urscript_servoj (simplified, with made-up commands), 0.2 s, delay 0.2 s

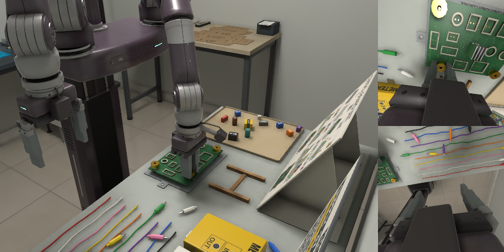R joints 45 15 29 107 0 29 -46, 299 -428 244, 0 1 -100, 0 -100 -1, 94. L joints -43 65 25 61 0 30 -137, 404 -131 40, 0 0 -100, 1 100 0, 23. Torso joints 825. Base. Camera 833 -740 606, -50 71 -50, 82 57 -2
right: servoj([0.7877, 0.2668, 0.5095, 1.8711, 0.0069, 0.4986, -0.7943])
right: rq_move(0)
left: servoj([-0.7494, 1.1322, 0.4301, 1.0571, -0.0022, 0.5194, -2.3973])
left: rq_move(194)
set_torso([0.825])
set_base([0.000, 0.000, 0.0000])

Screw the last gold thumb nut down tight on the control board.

right: servoj([0.7882, 0.2677, 0.5094, 1.8703, 0.0072, 0.4988, -0.7950])
left: servoj([-0.7483, 1.1320, 0.4318, 1.0549, 0.0086, 0.5181, -2.9707])
left: rq_move(205)
set_base([0.000, 0.000, -0.0001])
